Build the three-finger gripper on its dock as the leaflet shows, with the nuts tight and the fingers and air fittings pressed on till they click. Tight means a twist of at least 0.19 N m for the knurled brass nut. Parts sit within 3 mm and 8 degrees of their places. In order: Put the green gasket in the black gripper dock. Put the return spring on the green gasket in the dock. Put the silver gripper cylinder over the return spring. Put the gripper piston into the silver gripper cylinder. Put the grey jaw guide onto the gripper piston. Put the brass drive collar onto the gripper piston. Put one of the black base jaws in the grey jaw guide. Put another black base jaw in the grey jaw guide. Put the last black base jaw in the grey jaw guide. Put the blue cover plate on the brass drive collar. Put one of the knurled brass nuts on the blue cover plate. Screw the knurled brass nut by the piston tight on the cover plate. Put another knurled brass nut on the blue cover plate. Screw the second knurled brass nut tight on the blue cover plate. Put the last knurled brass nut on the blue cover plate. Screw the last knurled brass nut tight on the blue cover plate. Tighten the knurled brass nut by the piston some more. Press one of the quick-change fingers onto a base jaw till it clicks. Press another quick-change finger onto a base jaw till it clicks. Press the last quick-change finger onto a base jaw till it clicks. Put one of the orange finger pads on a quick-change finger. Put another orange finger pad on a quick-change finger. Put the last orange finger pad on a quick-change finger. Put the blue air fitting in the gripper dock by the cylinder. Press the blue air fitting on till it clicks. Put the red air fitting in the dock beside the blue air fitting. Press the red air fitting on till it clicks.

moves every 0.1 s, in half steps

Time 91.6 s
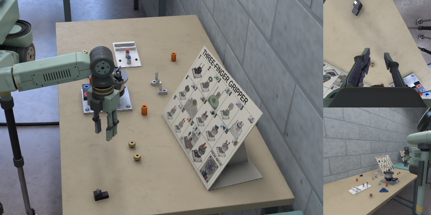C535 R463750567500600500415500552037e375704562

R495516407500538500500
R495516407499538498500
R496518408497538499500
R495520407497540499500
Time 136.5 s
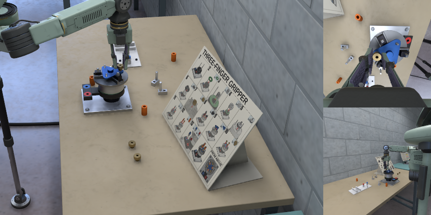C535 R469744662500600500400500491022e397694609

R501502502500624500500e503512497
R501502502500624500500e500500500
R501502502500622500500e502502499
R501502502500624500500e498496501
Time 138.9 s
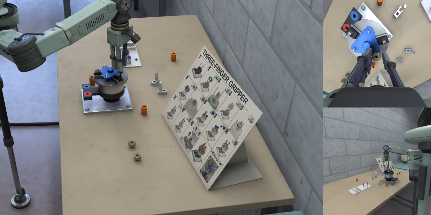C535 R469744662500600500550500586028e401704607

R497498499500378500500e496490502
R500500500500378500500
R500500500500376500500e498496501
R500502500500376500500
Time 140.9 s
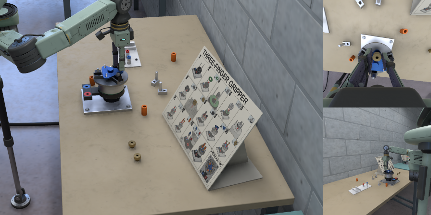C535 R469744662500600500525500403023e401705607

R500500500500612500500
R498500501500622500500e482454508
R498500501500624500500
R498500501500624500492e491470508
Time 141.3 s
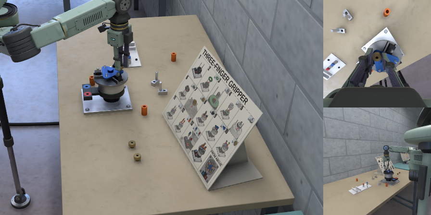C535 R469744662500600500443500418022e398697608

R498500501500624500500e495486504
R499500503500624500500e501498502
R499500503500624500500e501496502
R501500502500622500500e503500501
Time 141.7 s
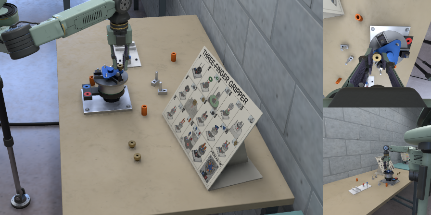C535 R469744662500600500400500490022e397695609

R501500502500622500500e501498502
R501500502500624500500e504508498
R502500504502624499500e500498500
R502500504502626499500e502504499
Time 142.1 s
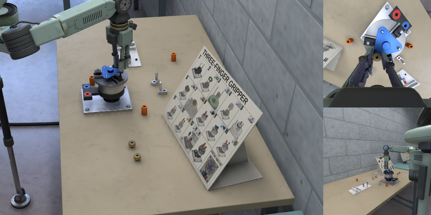C535 R469745662500600500429500570022e397695609

R503500501500626500500e499494503
R503500501500622500500e502504499
R503500501499622498500e500500500
R503500501499624498500e503510497
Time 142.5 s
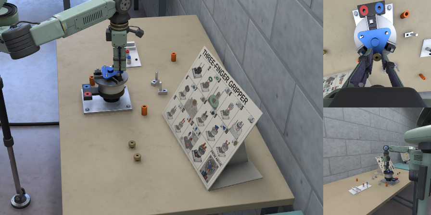C535 R469745662500600500507500600022e397695609

R503500501499624498500e498496501
R503500501500626500500e502502499
R503500501500624500500e499494503
R502500499500624500500e500502500
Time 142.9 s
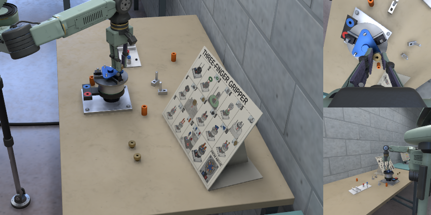C535 R469745662500600500582500558022e397695609

R502500499499620498500e502504499
R502500499499622498500e502504499
R502500499500626500500
R502500499500618500500
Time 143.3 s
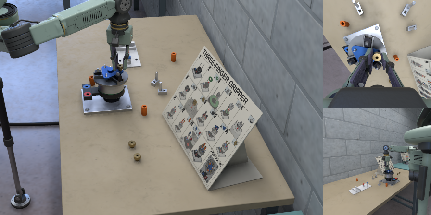C535 R469745662500600500597500475022e397694609

R502500499500574500500
R500500500500530500500
hold
hold
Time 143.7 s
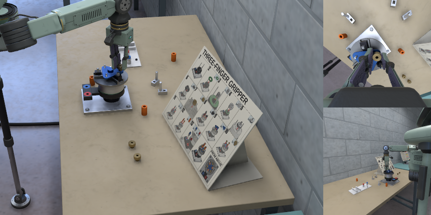C535 R469745662500600500589500454022e395690611

R500500500500450500510e509526490
R500500500500404500506
R500500500500380500500
R500500500500378500500
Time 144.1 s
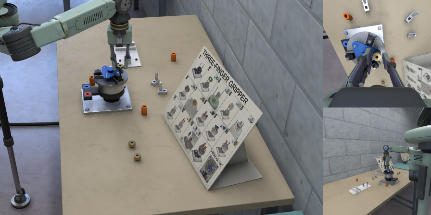C535 R469745662500600500599500516028e398696609

R501500502500376500500
R501502502500378500500
R500500500500376500500e509522496
R498500501500378500500e504510498
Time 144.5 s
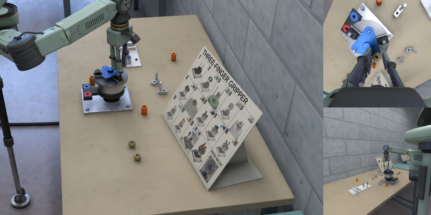C535 R469745662500600500552500586028e401703607

R498500501500378500500e500502500
R500502500500378500500e500500500
R500500500500378500500e498496501
R500498500500378500500e498496501
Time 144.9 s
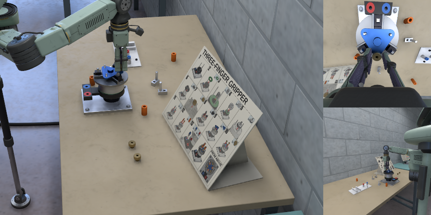C535 R469745662500600500469500595028e401703607

R500500500500380500500e502506499
R500500500500378500500e497498499
R500502500500376500500
R499500498500378500500e497496499
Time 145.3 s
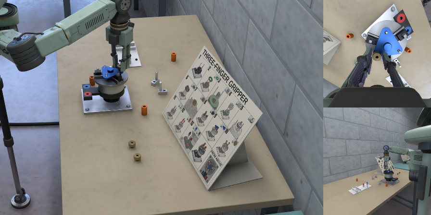C535 R469745662500600500407500537028e401704607

R500500500500378500500e499502498
R499498498500380500500e498494501
R500500500500378500500e500502500
R500500500500380500500e498494501
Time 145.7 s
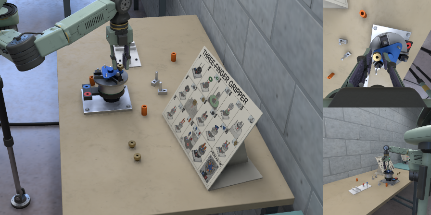C535 R469745662500600500411500454028e400704607

R500500500500378500500e498496501
R500500500500380500500e503502501
R502500499500378500500e501498502
R500500500500376500500
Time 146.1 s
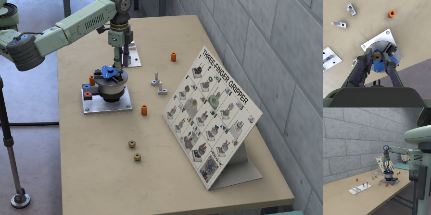C535 R469745662500600500476500403028e400704607

R500500500500378500500e508518499
R500502500500392500487e503500501
R502500499498476501500
R499500498498562501500
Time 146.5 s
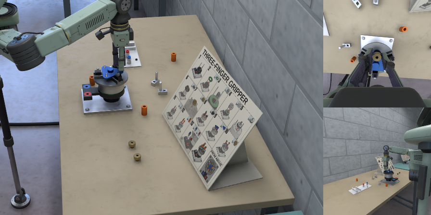C535 R469745662500600500519500402023e400704607

R500500500500614500500e482456508
R500500500500624500500
R498500501500626500492e483466507
R498500501500626500500e493486503
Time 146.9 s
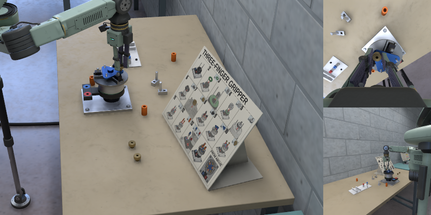C535 R469745662500600500438500422022e397695609

R498500501500626500500e502504499
R498500501500626500500e500500500
R501500502500622500500e502502499
R501500502500624500500e498496501
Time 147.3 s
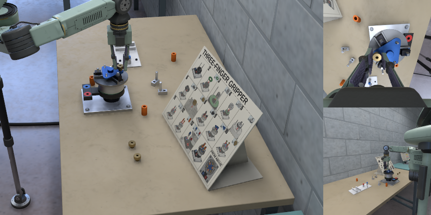C535 R469745662500600500400500499022e397695609

R501500502500624500500e504506498
R501500502500624500500e499496503
R501500502500624500500e502504499
R501500502500624500500e499494503
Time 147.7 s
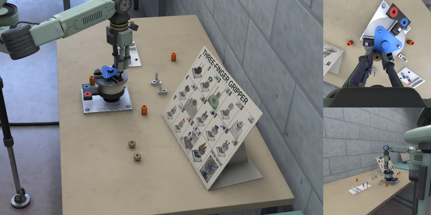C535 R469745662500600500435500576022e397695609

R501500502500626500500e502502499
R501500502500626500500e500500500
R501500502500626500500e502504499
R501500502500626500500e501498502
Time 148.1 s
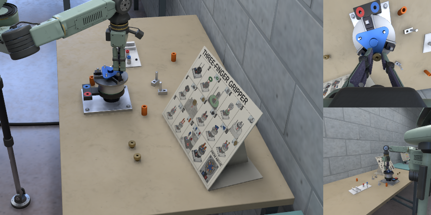C535 R469745662500600500518500598022e397695609

R501500502500624500500e500500500
R501500502500624500500e498496501
R500500500500622500500e500500500
R500500500500626500500e502504499
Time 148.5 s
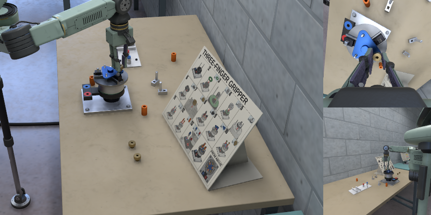C535 R469745662500600500587500550022e397695609

R500500500500624500500e502502499
R500500500500626500500e497490503
R500500500500626500500e499494503
R500500500500610500510
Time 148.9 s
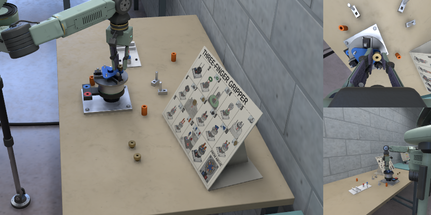C535 R469745662500600500594500465022e397694609

R500500500500526500506
R501500502500438500500e513526495
R501500502500388500500
R502500499500376500500
